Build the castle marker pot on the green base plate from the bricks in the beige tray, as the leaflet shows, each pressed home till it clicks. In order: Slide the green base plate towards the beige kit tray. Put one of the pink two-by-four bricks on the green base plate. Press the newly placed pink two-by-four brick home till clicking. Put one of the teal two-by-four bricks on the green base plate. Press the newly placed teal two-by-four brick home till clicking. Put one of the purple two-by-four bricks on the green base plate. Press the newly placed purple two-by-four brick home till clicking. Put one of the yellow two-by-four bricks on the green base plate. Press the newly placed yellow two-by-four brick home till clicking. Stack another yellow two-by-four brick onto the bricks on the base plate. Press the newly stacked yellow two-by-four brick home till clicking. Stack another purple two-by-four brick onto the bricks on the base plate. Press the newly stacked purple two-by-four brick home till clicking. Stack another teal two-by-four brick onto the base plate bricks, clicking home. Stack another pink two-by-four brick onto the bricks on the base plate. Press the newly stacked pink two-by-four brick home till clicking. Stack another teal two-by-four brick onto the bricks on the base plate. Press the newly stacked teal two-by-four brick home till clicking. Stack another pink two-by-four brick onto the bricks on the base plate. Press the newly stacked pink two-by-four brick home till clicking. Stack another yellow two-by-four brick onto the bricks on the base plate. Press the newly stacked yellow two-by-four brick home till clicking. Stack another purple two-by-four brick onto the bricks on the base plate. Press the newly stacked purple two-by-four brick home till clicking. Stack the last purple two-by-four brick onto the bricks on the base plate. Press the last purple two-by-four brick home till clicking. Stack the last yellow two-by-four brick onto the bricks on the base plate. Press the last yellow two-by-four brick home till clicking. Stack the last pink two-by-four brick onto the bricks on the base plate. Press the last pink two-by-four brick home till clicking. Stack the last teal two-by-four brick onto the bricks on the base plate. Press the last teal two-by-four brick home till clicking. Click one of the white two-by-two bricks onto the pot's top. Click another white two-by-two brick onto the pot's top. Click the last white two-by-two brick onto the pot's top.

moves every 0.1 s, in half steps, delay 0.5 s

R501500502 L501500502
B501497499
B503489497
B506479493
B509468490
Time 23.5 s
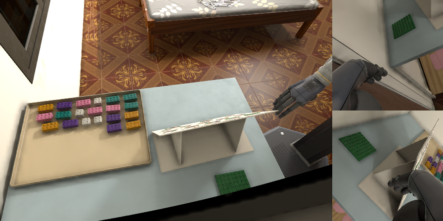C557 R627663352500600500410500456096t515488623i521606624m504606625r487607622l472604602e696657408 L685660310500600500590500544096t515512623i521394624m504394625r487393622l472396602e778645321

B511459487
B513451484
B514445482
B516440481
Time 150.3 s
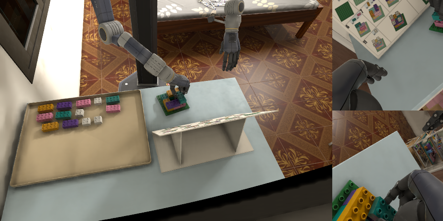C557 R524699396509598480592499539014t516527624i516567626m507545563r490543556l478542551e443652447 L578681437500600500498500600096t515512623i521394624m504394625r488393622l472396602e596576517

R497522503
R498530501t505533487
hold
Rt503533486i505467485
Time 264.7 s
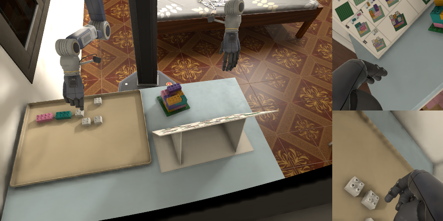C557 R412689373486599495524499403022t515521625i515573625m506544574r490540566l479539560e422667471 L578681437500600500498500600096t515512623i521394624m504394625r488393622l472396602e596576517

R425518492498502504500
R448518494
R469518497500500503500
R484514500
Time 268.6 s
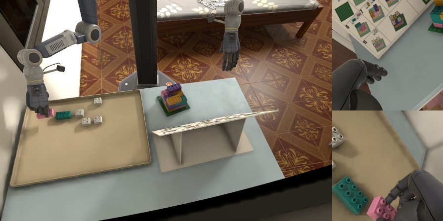C557 R377697369480598493534500406013t515528624i515568625m506544567r490540559l479540554e413662461 L578681437500600501498499600096t515512623i521394624m504394625r488393622l472396602e596576517

R602490522500468500500m500500499r500501499l500501499
R602488522500468497500
R603488523500468497500
R603488523502468499500
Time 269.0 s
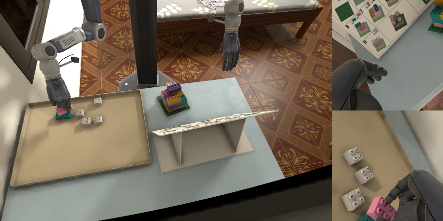C557 R400693373482598488556500417013t515528624i515568625m506544564r490541557l478541552e417665467 L578681437500600500498500600096t515512623i521394624m504394625r488393622l472396602e596576517

R600488523500468500500
R600488520500468500500
R602488522502468499500
R602488522500468497500
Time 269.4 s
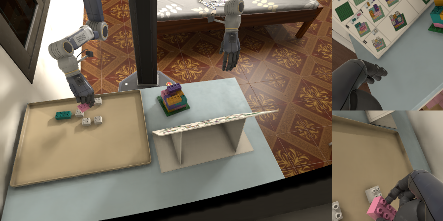C557 R423690377486598484574500433013t515528624i515568625m506545563r490542556l478542551e420666470 L578681437500600501498499600096t515512623i521394624m504394625r488393622l472396602e596576517

R600488523499468498500
R600488523500468500500
R602488522500468500500
R602488522500468497500
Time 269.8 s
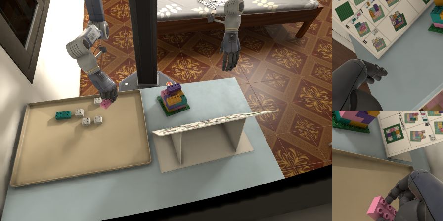C557 R446688381489598482588501453013t515528624i515568625m506545562r490542556l478542551e422666470 L578681437500600500498500600096t515512623i521394624m504394625r488393622l472396602e596576517

R600486523500468497500e533484467
R600486523499468498500
R602488522499468498500t502532487i506466486r500501500
R600488520500468500500
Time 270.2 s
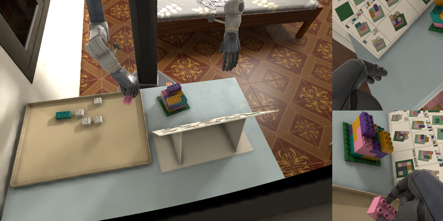C557 R469686385494598480597501476013t515528624i515568625m506545562r490542556l478542551e424665465 L578681437500600500498500600096t515512623i521394624m504394625r488393622l472396602e596576517

R599488522500468500500
R593490521500470497500
R581494519500470497500
R563500516499472498500
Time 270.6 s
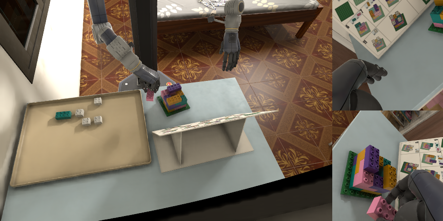C557 R492683389500598479600500501013t515528624i515568625m506545562r490542556l478542551e431661458 L578681437500600501498499600096t515512623i521394624m504394625r488393622l472396602e596576517

R543504511499478498500
R524506506500486497500
R507508502t507532487
R500508503
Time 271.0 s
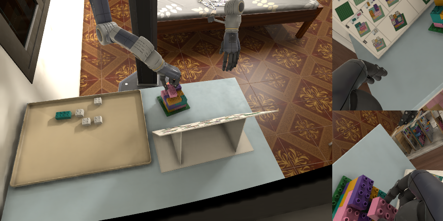C557 R514681393504598480597500524013t513529624i517568625m506545562r490543556l478542551e440654449 L578681437500600501498499600096t515512623i521394624m504394625r488393622l472396602e596576517

R497506503
hold
R497502503
hold
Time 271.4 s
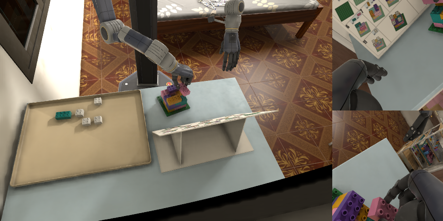C557 R525682395508598481592500540013t512529624i517568625m506545562r490543556l478542551e446648444 L578681437500600500498500600096t515512623i521394624m504394625r488393622l472396602e596576517

hold
R498498501
hold
Rt507532487i504467486
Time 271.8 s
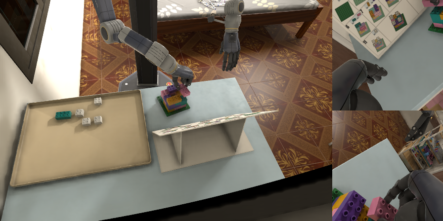C557 R525684395509598481591499541013t514528624i517568625m506545562r490543556l478542551e446649445 L578681437500600500498500600096t515512623i521394624m504394625r488393622l472396602e596576517

hold
hold
hold
hold
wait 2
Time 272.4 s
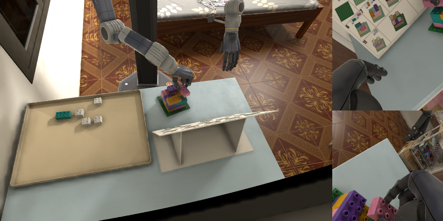C557 R525684395509598481591499540013t514528624i516568625m506545562r490543556l478542551e446649445 L578681437500600500498500600096t515512623i521394624m504394625r488393622l472396602e596576517

R497498503
Rt501532487
hold
hold
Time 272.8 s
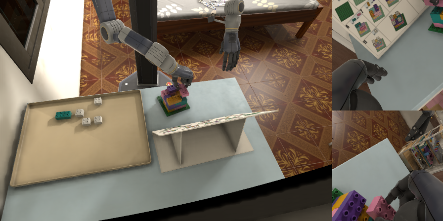C557 R525684395509598481591499540013t518528624i515568625m506545562r490543556l478542551e446649445 L578681437500600500498500600096t515512623i521394624m504394625r488393622l472396602e596576517

hold
hold
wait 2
R497500503
hold
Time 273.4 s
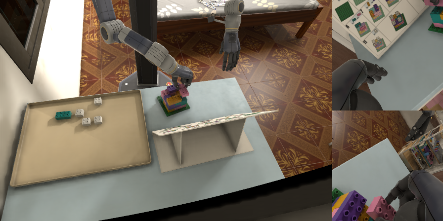C557 R525684395509598481591499540013t517528624i515568625m506545562r490543556l478542551e446649445 L578681437500600500498500600096t515512623i521394624m504394625r488393622l472396602e596576517

hold
Rt501532487i506467486
R498498501
R498498501498498501500
R496504501498490501500
R494512502498482501500
R496516501498488501500
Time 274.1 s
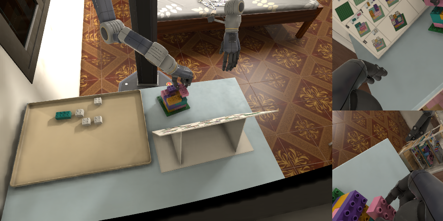C557 R525684396509598481591499540013t517528624i515568625m506545562r490543556l478542551e446649445 L578681437500600500498500600096t515512623i521394624m504394625r488393622l472396602e596576517

R497516503
R495514504
R493512504
R494510502
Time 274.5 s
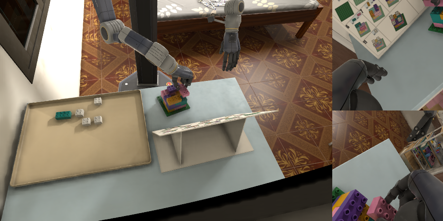C557 R525684395509598481590500543013t515528624i516568625m506545562r490543556l478542551e446648444 L578681437500600500498500600096t515512623i521394624m504394625r488393622l472396602e596576517

R497510503
R498508501500498500500
R498508501
R498510501
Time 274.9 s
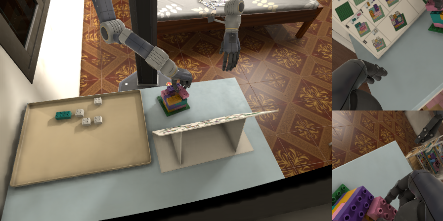C557 R524688396509598481588501548013t515528624i516568625m506545562r490543556l478542551e446648444 L578681437500600500498500600096t515512623i521394624m504394625r488393622l472396602e596576517

R498516504
R498524504
R497532503
R497532503t505534486i505469487
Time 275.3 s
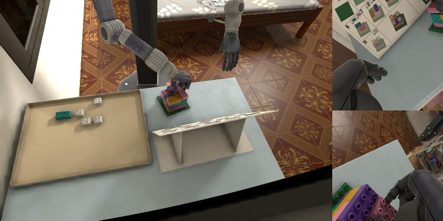C557 R524691396509598481587501549013t515528624i516568625m506545562r490543556l478542551e446649444 L578681437500600500498500600096t515512623i521394624m504394625r488393622l472396602e596576517

hold
R496524501
R496516501
R496512501
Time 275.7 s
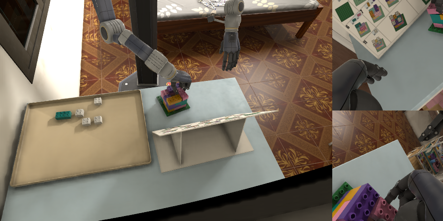C557 R524691396510598480587500549014t514527624i516567625m506545562r490543556l478542551e446649444 L578680437500600500498500600096t515512623i521394624m504394625r488393622l472396602e596576517

R496510501
R497508503
hold
hold
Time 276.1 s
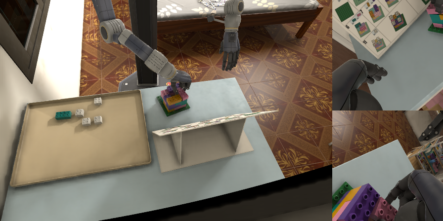C557 R524692396510597480587501549014t514527624i515567624m506545562r490543556l478542551e446649444 L578681437500600500498500600096t515512623i521394624m504394625r488393622l472396602e596576517

R497502503
R497496503
R497494503
R497492503
hold
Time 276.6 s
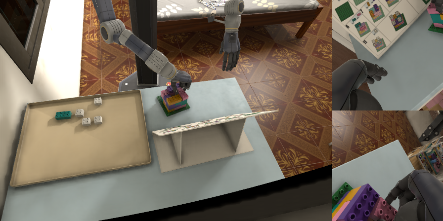C557 R524691396510598481587501549014t514527624i515567624m506545562r490543556l478542551e446649444 L578681437500600500498500600096t515512623i521394624m504394625r488393622l472396602e596576517

hold
hold
R498500501500510500500
R500500503503518500500
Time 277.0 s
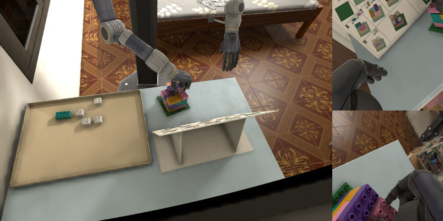C557 R524691396509598481587501549014t514527624i515567624m506545562r490543556l478542551e446649444 L578681437500600501498499600096t515512623i521394624m504394625r488393622l472396602e596576517

R500504503
R500506503500504500500
R500512503
R498516501t504534486
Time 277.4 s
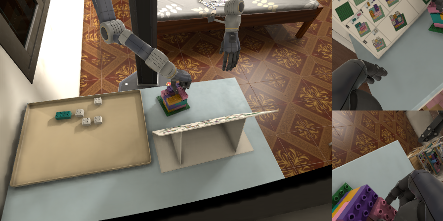C557 R524690396509598481588501548014t514527624i515567625m506545562r490543556l478542551e446649444 L578681437500600500498500600096t515512623i521394624m504394625r488393622l472396602e595576517

R497524503
R497530503
R497530503
hold
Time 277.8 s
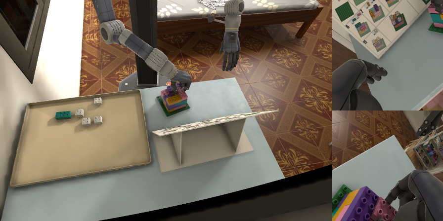C557 R524691396507598481591501541014t515527624i515567624m506545562r490543556l478542551e445650446 L578681437500600500498500600096t515512623i521394624m504394625r488393622l472396602e596576517

R497520503
R497512503
R497508503
R497506503
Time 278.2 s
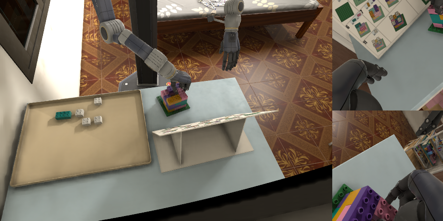C557 R524692396508598481591500541014t514527624i515567624m506545562r490543556l478542551e445650446 L578680437500600500498500600096t515512623i521394624m504394625r488393622l472396602e596576517

R497506503
hold
hold
Rt502518495i503484495
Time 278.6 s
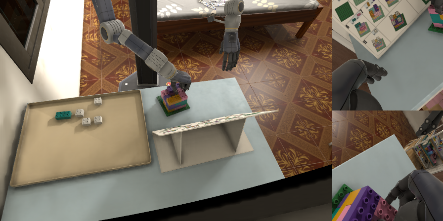C557 R524692396508598481591501541014t514527624i515567624m506545562r490543556l478542551e445650446 L578681437500600500498500600096t515512623i521394624m504394625r488393622l472396602e596576517

Rt501500500i500499500
Rt500498500i500501500
Rt500497500i500502500
Rt500497500i500503500
R498500501t500497500i500503500
hold
Rt500497500m500499505r500500503l500500502
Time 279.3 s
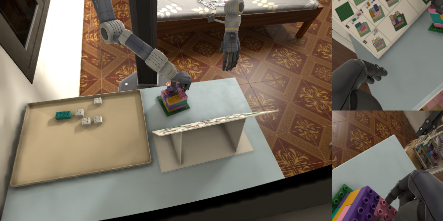C557 R524692396508598481591501541015t514526624i515567625m506545562r490543556l478542551e445650446 L578681437500600500498500600096t515512623i521394624m504394625r488393622l472396602e596576517

R497484503t500498500m500498507r500500504l501498505
R497458503t500499500m500499509r500499503l501497506
R502454499504506499500t501500500m500500506r500498506l500498503
R507472496513518497500m500501505r500499504l500500502
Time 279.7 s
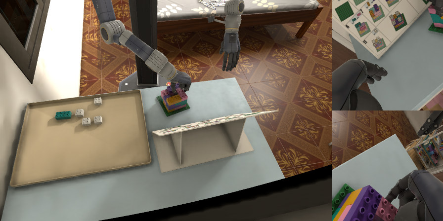C557 R524693396507598481591501541021t514522624i515571625m506545562r490543556l478542551e445650446 L578681437500600501498499600096t515512623i521394624m504394625r488393622l472396602e596576517

R510488494517524496500i501501500m500500502l500500502
R512494493517526496500m500500502r500500502
R511496491517528496500
R509496492519526495500l500500501
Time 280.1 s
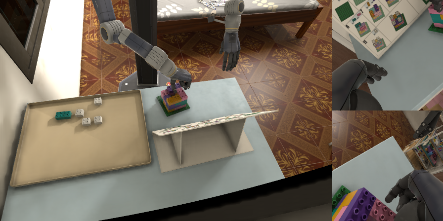C557 R524688396507598482591501541022t514520624i515572625m506543570r490542560l479540556e445650446 L578681437500600500498500600096t515512623i521394624m504394625r488393622l472396602e595576517

R508496494519526495500r500499501
R508498494517526496500l501500501
R509502492517528496500r500499501
R509502492517528496500
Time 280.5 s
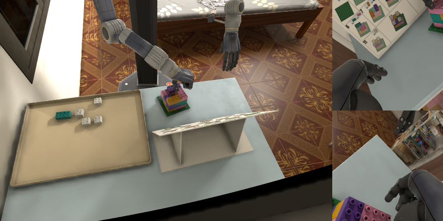C557 R527685395508599493597494523023t515520624i516573625m506543574r490541564l478540558e447648445 L578681437500600501498499600096t515512623i521394624m504394625r488393622l472396602e596576517

R508502494517526496500
R505504493519526495500
R503508495515520496500
R502512499506510498500
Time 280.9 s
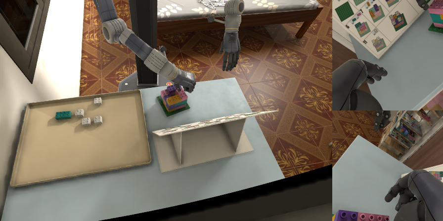C557 R529685393511599505599489502023t515520624i516573625m506543574r490540566l479540559e448648445 L578681437500600500498500600096t515512623i521394624m504394625r488393622l472396602e595576517

R498516501
R497522503
R497528503
R498540504t499501501
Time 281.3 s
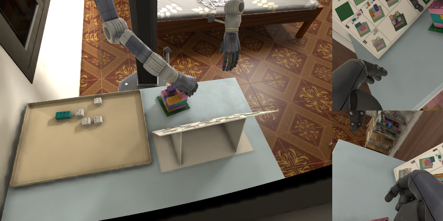C557 R531686392517597517597486481023t515520624i516573625m506543574r490540566l479540559e449648445 L578681437500600500498500600096t515512623i521394624m504394625r488393622l472396602e595576517

R497544505t498500501i499500501
Rt496501501
R498536510
R499524508t494500501
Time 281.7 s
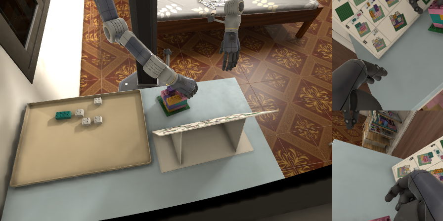C557 R532688391518597517596486478023t516520624i516573625m506543574r490540566l479540559e449648446 L578680437500600500498500600096t515512623i521394624m504394625r488393622l472396602e596576517

R499512508t493499501
R498504507
R497492505t494500501
R495478504
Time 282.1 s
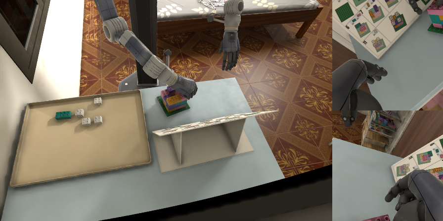C557 R531689390518597517596486477022t519521624i515574626m506543574r490540566l479540559e450647445 L578680437500600500498500600096t515512623i521394624m504394625r488393622l472396602e596576516

R484464500497508500500t498500500
R464462494495522507500t501500500
R448468491493532511500t503500499
R444476489493536514500t504500500
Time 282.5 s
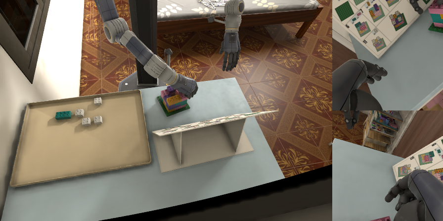C557 R532688391517597518597487478023t514521625i515573626m506543574r490540566l479540559e450648445 L578681437500600501498499600096t515512623i521394624m504394625r488393622l472396602e596576517

R455484490495528509500
R479492497498512504500t501500500
hold
hold
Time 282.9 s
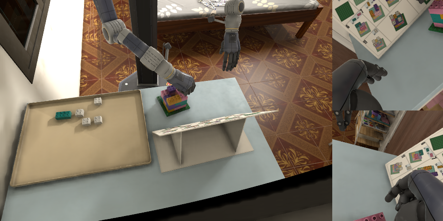C557 R527681390516598513594489468023t512521625i515573626m506543574r490540566l479540559e447650447 L578681437500600500498500600096t515512623i521394624m504394625r488393622l472396602e595576517

hold
hold
R482500500498508504500
R465500498497516505500
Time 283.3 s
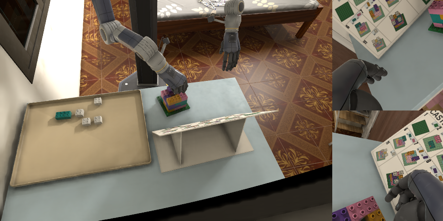C557 R519679388512599508588493453023t515521625i515573626m506543574r490540566l479540559e443655451 L578681437500600500498500600096t515512623i521394624m504394625r488393622l472396602e596576517

R446500495497518505500
R428498492498518507500
R412500488498520507500
R402504486498520507500
R398508487498518507500
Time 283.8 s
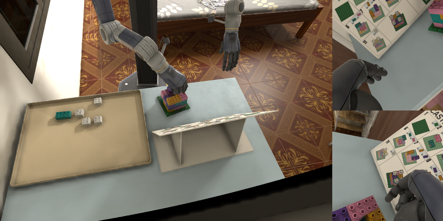C557 R518679388511599508587494451023t515521625i515573626m506543574r490540566l479540559e443655451 L578681437500600500498500600096t515512623i521394624m504394625r488393622l472396602e596576517

R398510487498516507500
R398512487496518508500
R398514487496518508500
R398514487498518507500
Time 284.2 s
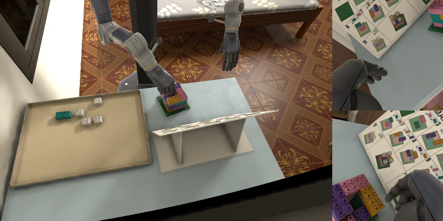C557 R503679386507600504579497439023t515521625i515573626m506543574r490540566l479540559e437659456 L578681437500600500498500600096t515512623i521394624m504394625r488393622l472396602e596576517

R398514487497518505500
R398514487495518507500
R398514487498518507500
R398514487498518507500
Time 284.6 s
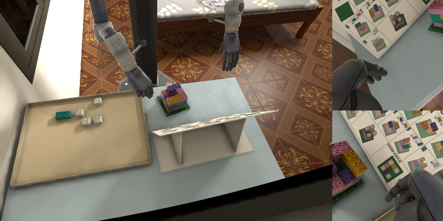C557 R481681383503600502570499429023t515521625i515573626m506543574r490540566l479540559e430663462 L578681437500600500498500600096t515512623i521394624m504394625r488393622l472396602e596576517

R399514485498518507500
R399514485496518508500
R398514487496520508500
R399516488497518505500
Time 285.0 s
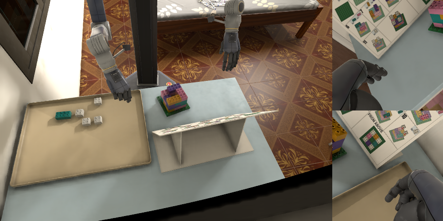C557 R458685380498600499560500420023t515521625i515573626m506543574r490540566l479540559e425666468 L578681437500600500498500600096t515512623i521394624m504394625r488393622l472396602e596576517

R398514487497518505500
R399514485496518508500
R399514485496518508500
R399516485497518505500
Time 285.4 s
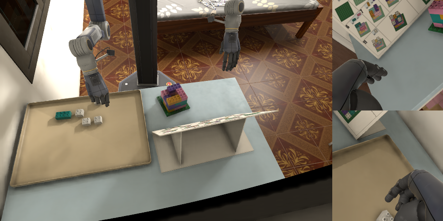C557 R436688377493600498548502412023t515521625i515573626m506543574r490540566l479540559e423666470 L578681437500600500498500600096t515512623i521394624m504394625r488393622l472396602e596576517

R400516487497520505500
R413518489496520508500
R430518491496518508500
R451518494497514505500
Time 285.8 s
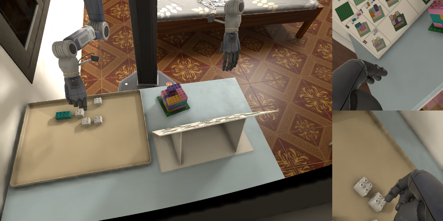C557 R414691374487599497535502406023t515521625i515573626m506543574r490540566l479540559e421666469 L578681437500600500498500600096t515512623i521394624m504394625r488393622l472396602e596576517

R469518497498510504500
R484514500
R496510501498502501500
R500506500
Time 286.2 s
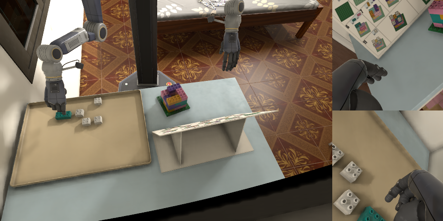C557 R392695371482598498521501402023t515521625i515573626m506543574r490540566l479540559e418665466 L578681437500600500498500600096t515512623i521394624m504394625r488393622l472396602e596576517

R501506502
hold
R500502503
hold
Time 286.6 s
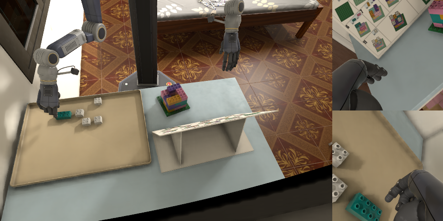C557 R385699370479598498513501401023t515521625i515573626m506543574r490540566l479540559e417665466 L578681437500600500498500600096t515512623i521394624m504394625r488393622l472396602e596576517

hold
hold
R498510501
R498522501499500498500
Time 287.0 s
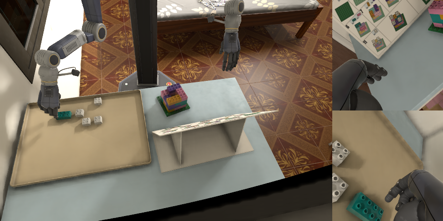C557 R385700370479598498513500401023t515521625i515573626m506543574r490540566l479540559e417665466 L578681437500600500498500600096t515512623i521394624m504394625r488393622l472396602e596576517

R500526503
R498522501
R498516501
R498510501
R500506503
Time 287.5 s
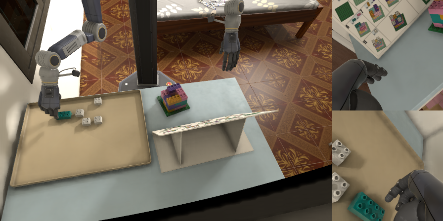C557 R385702370479598498513500401023t515521625i515573626m506543574r490540566l479540559e417665467 L578681437500600500498500600096t515512623i521394624m504394625r488393622l472396602e596576517

hold
hold
hold
Rt500506500i500494500
